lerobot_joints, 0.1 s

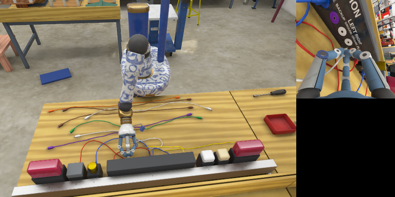R joints 7 48 -14 120 -24 -53 76, 638 -126 59, 88 0 -48, 24 -86 44, 4, tips 0 -12 146, 3 2 142, -11 8 146. Torso joints 525. Base. Camera 1137 -112 962, -69 10 -72, 13 99 2
{"j1.pos": 7.3, "j2.pos": 48.2, "j3.pos": -13.7, "j4.pos": 120.0, "j5.pos": -24.4, "j6.pos": -52.9, "j7.pos": 76.2, "grip.pos": 3, "thumb_x.pos": 0.0, "thumb_y.pos": -12.0, "thumb_z.pos": 145.7, "index_x.pos": 3.2, "index_y.pos": 1.7, "index_z.pos": 142.1, "middle_x.pos": -11.0, "middle_y.pos": 8.2, "middle_z.pos": 146.1, "t1.pos": 525.1, "forward.pos": 0.0, "left.pos": 0.0, "turn_left.pos": 0.0}

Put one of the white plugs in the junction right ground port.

{"j1.pos": 6.5, "j2.pos": 47.9, "j3.pos": -13.6, "j4.pos": 119.3, "j5.pos": -23.3, "j6.pos": -50.7, "j7.pos": 76.4, "grip.pos": 0, "thumb_x.pos": 0.0, "thumb_y.pos": -3.8, "thumb_z.pos": 141.6, "index_x.pos": 2.6, "index_y.pos": 0.5, "index_z.pos": 141.6, "middle_x.pos": -2.8, "middle_y.pos": -1.9, "middle_z.pos": 140.1, "t1.pos": 525.1, "forward.pos": 0.0, "left.pos": 0.0, "turn_left.pos": 0.0}
